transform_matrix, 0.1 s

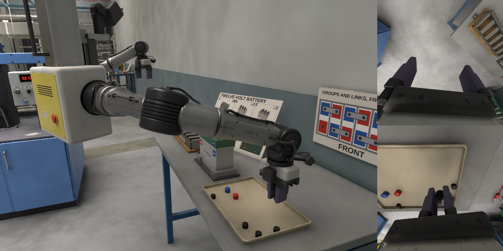R 227 -776 87, 0 0 -100, -32 -95 0, 16. L 548 232 368, 0 0 -100, 0 -100 0, 94. Base. Camera -394 -1015 477, 70 66 -27, 68 -74 -3
right matrix: 0.947 -0.321 -0.004 0.227 -0.321 -0.947 -0.002 -0.776 -0.003 0.003 -1.000 0.087; gripper: 0.016
left matrix: 1.000 0.000 0.000 0.548 0.000 -1.000 0.000 0.232 0.000 0.000 -1.000 0.368; gripper: 0.094
base: 0.000 0.000 0.000

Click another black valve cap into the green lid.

right matrix: 0.958 -0.287 -0.004 0.233 -0.287 -0.958 -0.002 -0.766 -0.003 0.003 -1.000 0.146; gripper: 0.009
